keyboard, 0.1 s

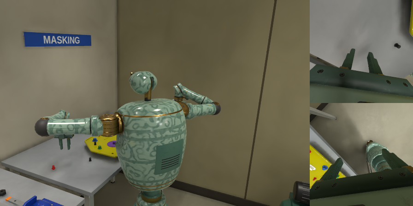R 192 553 1705, 1 100 -1, 72 -1 -69, 110. L -555 689 1392, 1 100 0, 100 -1 0, 36. Base. Camera 794, 1 26 97, 100 -3 0

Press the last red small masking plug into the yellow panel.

L> a10 f4 s20
